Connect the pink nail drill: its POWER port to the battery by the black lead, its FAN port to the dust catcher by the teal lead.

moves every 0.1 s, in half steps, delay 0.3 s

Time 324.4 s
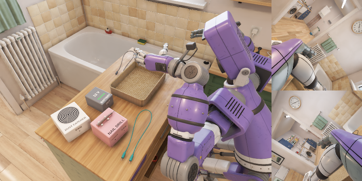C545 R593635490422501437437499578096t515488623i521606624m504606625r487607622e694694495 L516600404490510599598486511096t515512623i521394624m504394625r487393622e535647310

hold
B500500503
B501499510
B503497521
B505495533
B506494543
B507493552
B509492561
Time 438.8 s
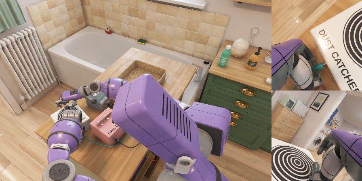C545 R400699414447584487419445480011t517529606i518567607m507543574r490541566e517674414 L430717383533580550559441556001t517465606i519444608m506455562r490457556e443649300

hold
Rt501497501 L496500506
L495500508
R499514498t501496501 L490500512
L487498516
R501514497 L483498517
R502514495 L481496518
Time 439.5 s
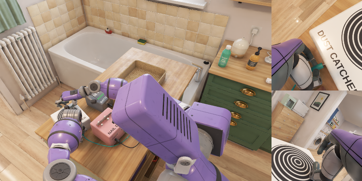C545 R400699414447584487418446480011t517529606i518567607m507543574r490541566e517674414 L429717383533580550559441556000t517465606i519444608m506455562r490457556e443649301

Rt502495501 L483496517
hold
Rt503494502
L492498507
R497514503t504493502 L499500503
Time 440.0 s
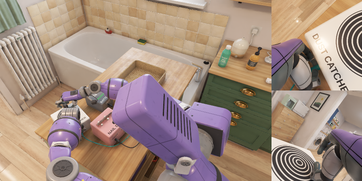C545 R401699413447584487419445480011t516529606i518567607m507543574r490541566e518674415 L428717385533580549559441556000t514464605i519444608m506455562r490457556e444650304

R495514504 L507502495e497490493
L507502495
hold
R500516500500500500500
L502502499
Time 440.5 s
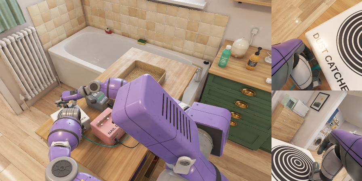C545 R400699414447584487419445480013t518527606i518567607m507543574r490541566e517674414 L428717385533580550559441555000t516465606i519444608m506455562r490457556e444649303

hold
Rt500494501
L497500503
Rt500495500 L493500505
Rt500495500 L493500505
Rt500495500 Lt503486492i503514491
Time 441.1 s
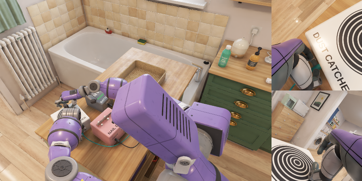C545 R400699414447584487418446480013t519527606i518567607m507543574r490541566e516674414 L428717385533580550559441555000t516465606i519444608m506455562r490457556e444649303

Rt500494501 L499502503t501495498i501505498
R500512500t500493501 L502502499t501501500i501500500
R501492502 L502502499t501502500i500499500
R501470502t500492501 L502502499t501502500i500499500
R501468502t500495501 Lt500502500i499498499
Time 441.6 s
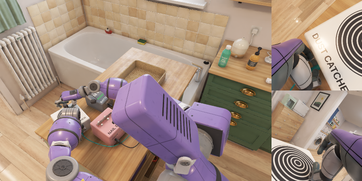C545 R400699414447584487418446480013t517527605i518567607m507543574r490541566e516674414 L428717385533580550559441555001t515465606i519443609m506455562r490457556e444649303

Rt500504500 Lt500506501i499493499m500501502r500501502
Rt500507500 Lt501509501i499490499m500501505r500501505
Rt500506500 Lt501505500i499493500m500501506r500501505
R500496500 L499498498t502500500m500500506r500501506
R504480499 L496484491i500501500m500500506r500501505
